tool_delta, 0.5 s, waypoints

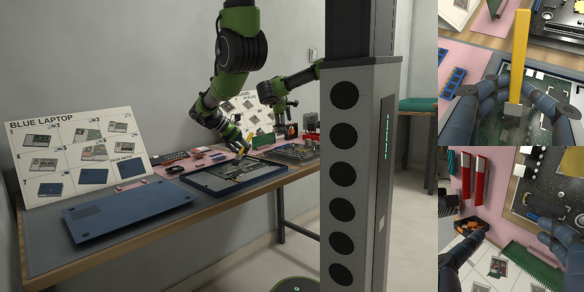R 284 229 1241, 33 86 39, -44 50 -74, 74, tips 0 -46 145, 12 45 147, -12 45 147. L 61 283 1064, 33 75 56, 77 12 -62, 10, tips 0 20 144, 12 -7 146, -12 -7 145. Base. Camera 343, -2 24 97, 100 9 0

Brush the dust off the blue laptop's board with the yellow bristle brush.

R499500500500500500501t500499500i500500500m500500500 L524476512502499500490t500472486i500522489m500520491 B500500500
